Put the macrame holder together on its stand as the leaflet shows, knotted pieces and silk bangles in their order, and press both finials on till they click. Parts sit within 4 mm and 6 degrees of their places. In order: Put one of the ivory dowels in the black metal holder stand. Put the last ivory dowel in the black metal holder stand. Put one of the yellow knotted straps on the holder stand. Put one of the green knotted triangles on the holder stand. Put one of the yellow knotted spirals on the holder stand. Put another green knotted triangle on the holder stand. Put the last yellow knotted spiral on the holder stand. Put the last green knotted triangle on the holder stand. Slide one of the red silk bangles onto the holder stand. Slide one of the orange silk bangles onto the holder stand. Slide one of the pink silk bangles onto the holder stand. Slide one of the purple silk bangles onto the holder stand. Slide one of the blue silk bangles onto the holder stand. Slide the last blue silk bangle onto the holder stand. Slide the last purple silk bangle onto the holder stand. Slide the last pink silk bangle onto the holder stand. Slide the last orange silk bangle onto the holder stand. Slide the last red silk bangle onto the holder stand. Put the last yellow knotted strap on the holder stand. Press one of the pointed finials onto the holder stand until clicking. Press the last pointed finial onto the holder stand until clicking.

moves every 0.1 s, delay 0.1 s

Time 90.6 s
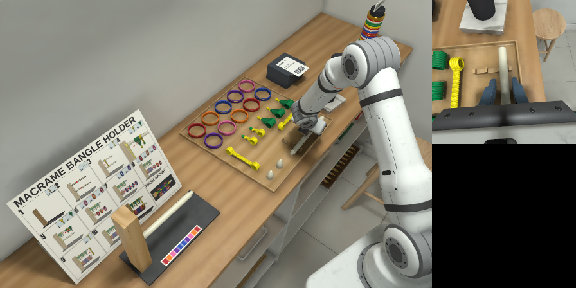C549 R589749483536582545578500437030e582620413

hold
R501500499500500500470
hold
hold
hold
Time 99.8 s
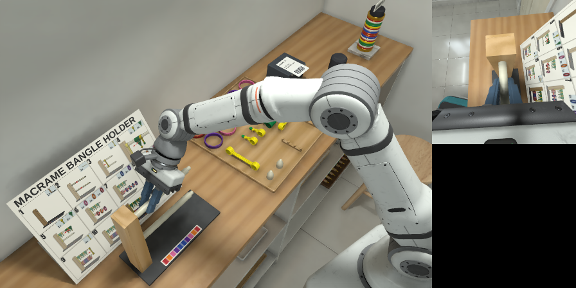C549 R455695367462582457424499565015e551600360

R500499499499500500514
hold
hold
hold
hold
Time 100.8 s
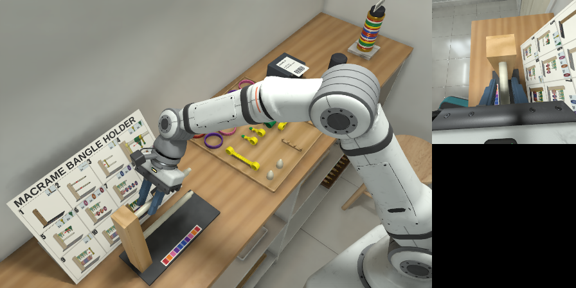C549 R455695367463582456424500565029e551600361

R522469526502500498500
R530476536504500497500
R534487541504499496500
R536495544504499496500
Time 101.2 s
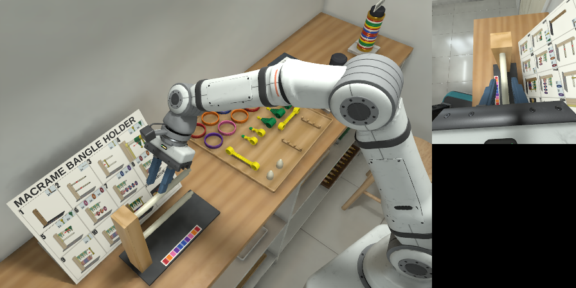C549 R463683377464584459424499565029e559595362

R536500546504499495491
R537504545504500495500
R537507545505500496500
R537510545505500496500
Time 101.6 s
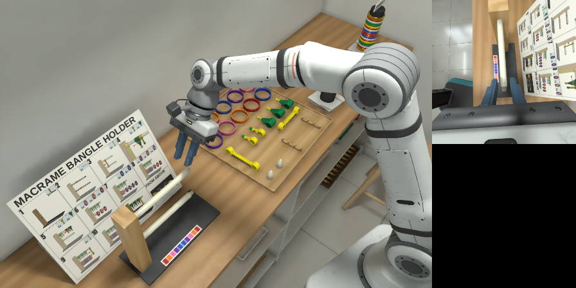C549 R479682396470588463424501564020e565594367

R536512545504499496500
R535514544504499496500
R535516543504500496500
R536517542504500496500
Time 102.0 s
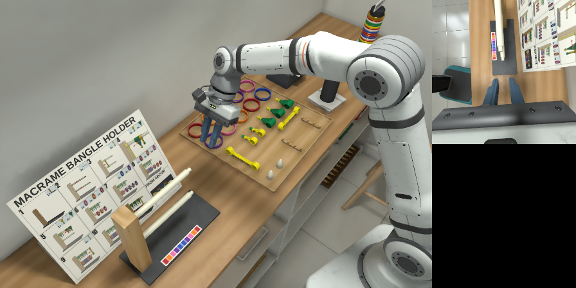C549 R494687415474591468423501564020e569595373

R536518543504500496500
R536519543505500496500
R536520542505500496500
R536519541504500496500
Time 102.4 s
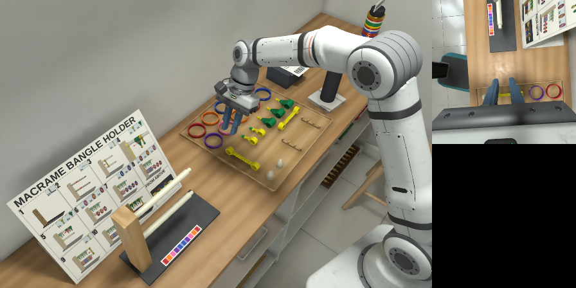C549 R509695433479594474423501564020e572597382

R536520541504500496500
R536521541505500496500
R535521541505500496500
R535522540504500497500
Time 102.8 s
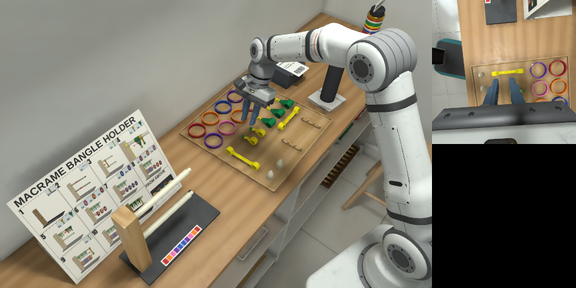C549 R525703450484597479423502564020e575602391

R536523540504500497500
R537523540505500496500
R536523539505500496500
R535524538505499497500
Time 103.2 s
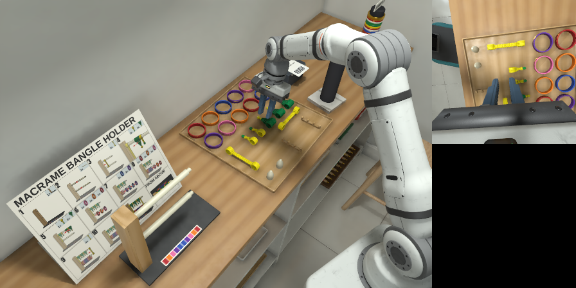C549 R540713467489598485423502564020e579609401

R535525539505499497500
R535526538506500497500
R534528537506500496500
R534530536506500496500
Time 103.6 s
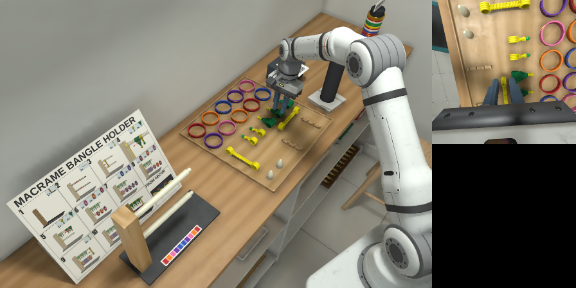C549 R555723483494599491423501564020e583618411

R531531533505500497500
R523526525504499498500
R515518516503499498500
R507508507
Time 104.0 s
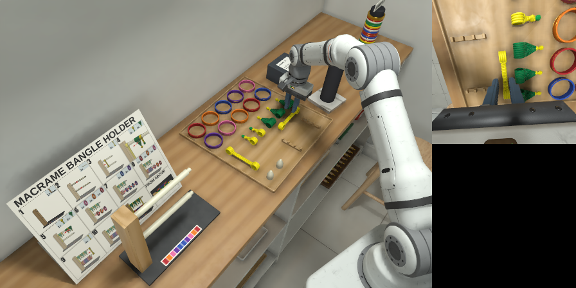C549 R568736496498600498422500563020e587628420

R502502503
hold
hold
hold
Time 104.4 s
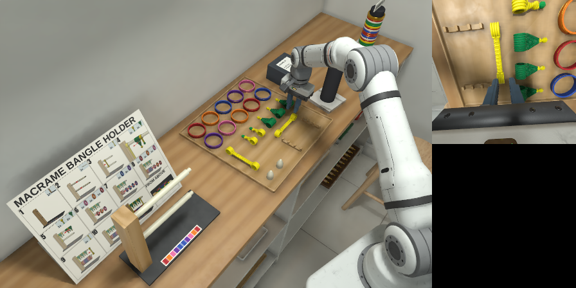C549 R570738498499600499422500563020e588630421

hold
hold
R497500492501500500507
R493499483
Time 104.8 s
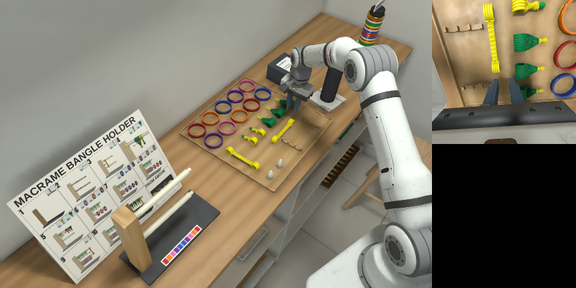C549 R569738498499600499422500563020e588630421

R488498472
R485499467500500499500
R486499470
R490499478
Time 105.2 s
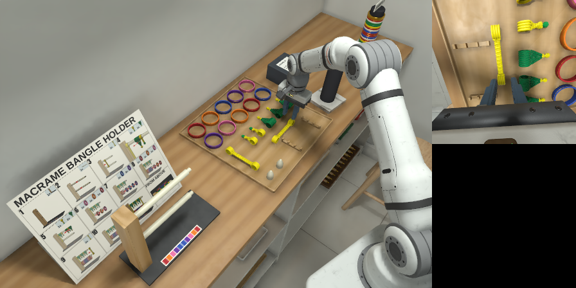C549 R565738488500600500422500563027e585623416

R496500488
R499500496
hold
hold
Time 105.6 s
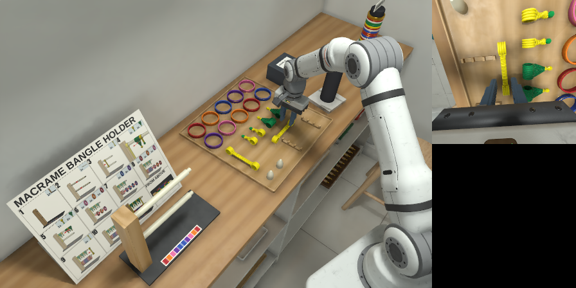C549 R562738482500600500422500563027e583620413

R500504500
R500510501
R500517501500499500500
R501521502
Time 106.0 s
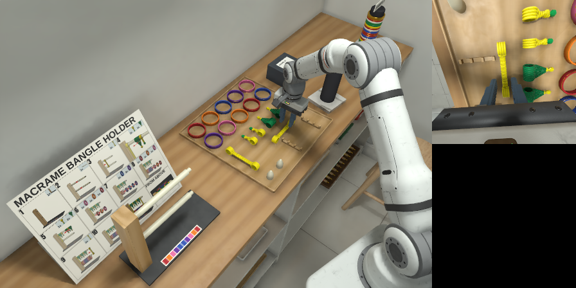C549 R562740482500600500422500563027e583621414

R501520502
R501517502
R501512501
R501507500
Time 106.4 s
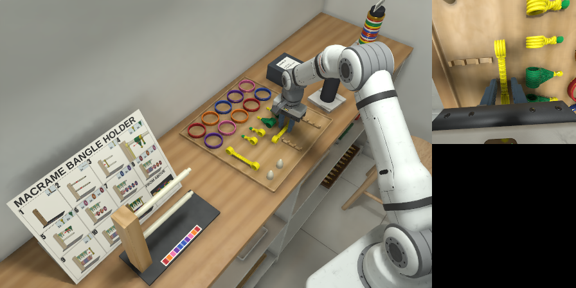C549 R563748483500600500422500562027e582626417

hold
hold
R500500500500500500473
hold
hold
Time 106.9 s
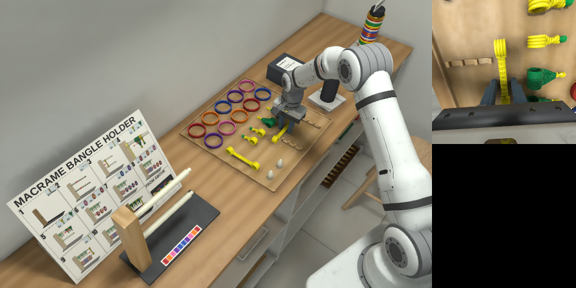C549 R563750483500600500422500562027e582627418

hold
hold
hold
R500499500
R500495500
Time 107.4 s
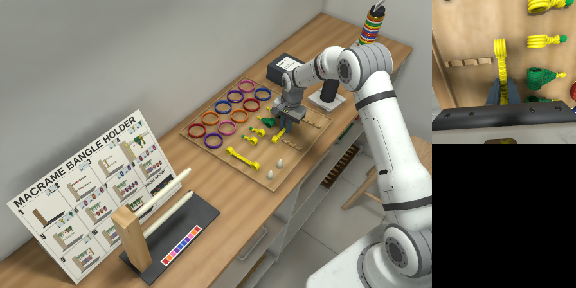C549 R563750483500600500422500562013e582627418

R500490500
R501485499
R500482500
R500484500
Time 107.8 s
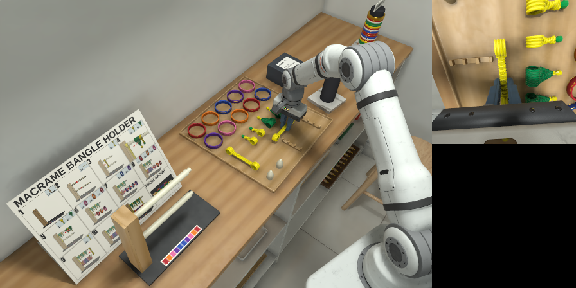C549 R563746483500600500422500562013e583625417

R500488500
R500493500
hold
hold
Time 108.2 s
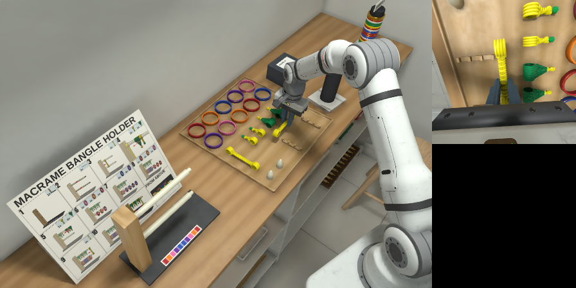C549 R563741483500600500422500562013e583622415

hold
R498497497502498501500
R495494495505496502500
R489489491509493503500
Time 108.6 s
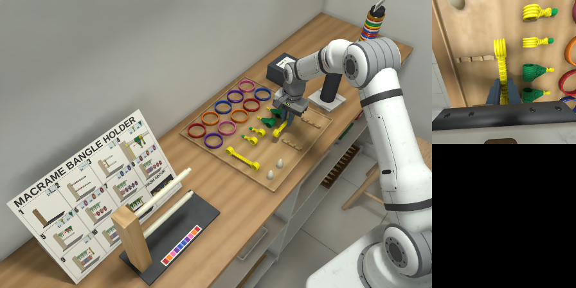C549 R562740483499600502421498561013e583621414

R485487488512491504500
R482486485513490505500
R481487484513489505500
R480488483514489504500
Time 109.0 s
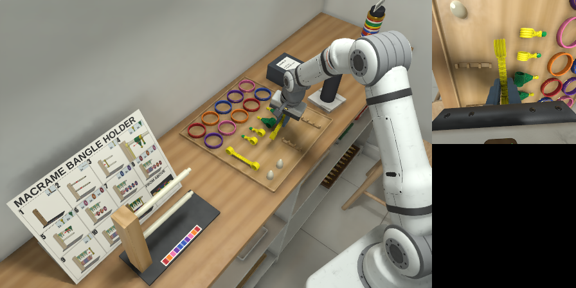C549 R556735477492598518414484549013e582612406

R479489482514489504500
R479489481514489504500
R479489481514490504500
R480490481513491503500
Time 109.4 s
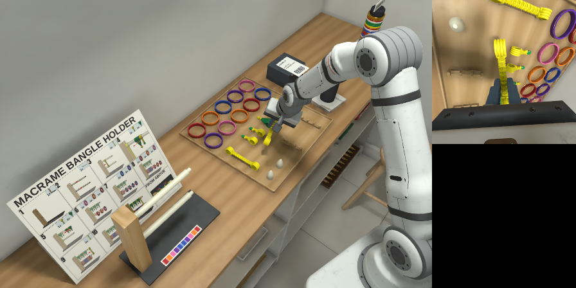C549 R547730470483592536409471530013e581604397

R481491482512491502500
R479491481513491502500
R477490480514490503500
R477490478514490503500
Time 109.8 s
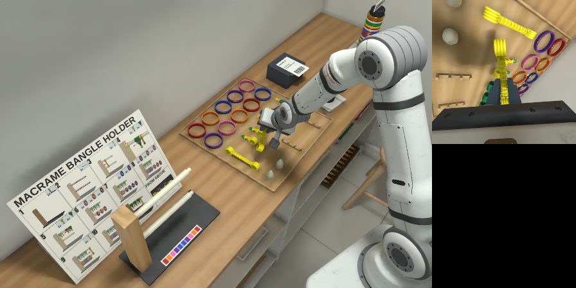C549 R538727462474583550407465511013e578600390

R477490477515490502500
R476490476515491502500
R476490476515491502500
R477490476515490502500
